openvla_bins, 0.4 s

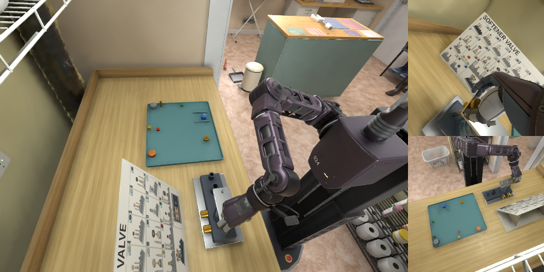R 80 250 542, -8 65 76, -92 24 -31, 35, tips 13 16 104, 20 63 105, 5 63 105, -8 34 56, -18 33 50. Base. Camera 723, 9 -65 -76

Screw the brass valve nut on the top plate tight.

129 128 128 142 32 16 111 128 128 128 128 128 128 128 128 128 128 128 128 128 128 128 128 128 128
